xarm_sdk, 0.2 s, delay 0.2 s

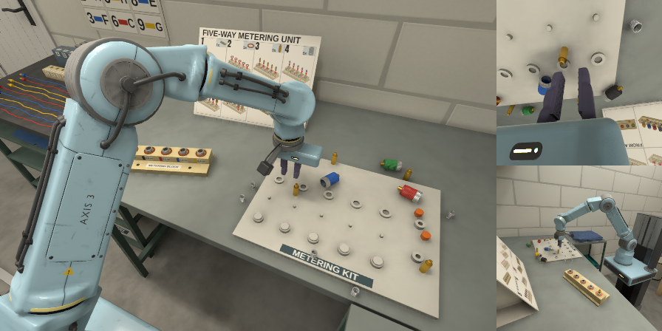R 588 -172 96, 1 -1 -100, 0 100 -1, 20. Base. Camera 118 -313 599, 63 33 -70, 42 -91 -5
arm.set_servo_cartesian([588.2, -172.4, 96.1, -179.7, 0.4, -180.0])
arm.set_gripper_position(237)
base.move(0.0, 0.0, 0.0)

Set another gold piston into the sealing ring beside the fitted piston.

arm.set_servo_cartesian([589.8, -191.1, 80.3, -179.6, 0.5, -180.0])
base.move(0.0, 0.1, 0.0)
